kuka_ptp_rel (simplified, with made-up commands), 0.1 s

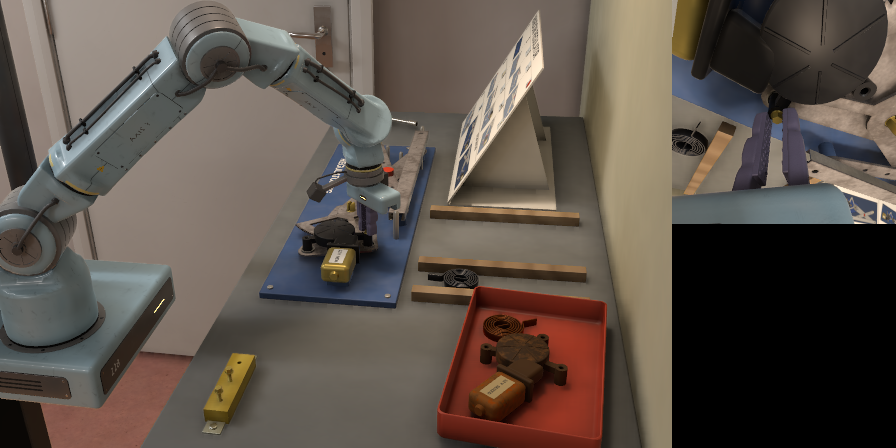R joints -12 44 29 94 -41 57 -10, 534 285 53, 0 0 -100, -73 68 0, 12. Torso joints 571. Base. Camera 769 -1006 727, -19 87 -46, 98 20 -4

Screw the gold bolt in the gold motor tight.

PTP_REL {A1 1.32, A2 0.53, A3 2.17, A4 0.18, A5 -2.20, A6 0.72, A7 -10.53}
